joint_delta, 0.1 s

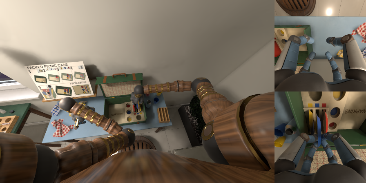R joints 41 62 -117 112 43 -74 40, 538 -57 214, 17 6 -98, 69 70 17, 6, tips 0 -12 178, 14 0 178, 1 13 178, -11 -1 178. L joints 106 -31 -64 134 -31 -115 -105, 389 375 298, 0 0 -100, -71 71 0, 65, tips 0 42 179, 42 0 179, 0 -42 179, -42 0 179. Torso joints 632. Base. Camera 105 -10 1083, 53 -7 -84, -13 -99 0

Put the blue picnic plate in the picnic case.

R499496497495496504499494t499509495i493494496m494488493r509504495 L500500500500500500500501t500500500i500500500m500500500r500500500 B500500500
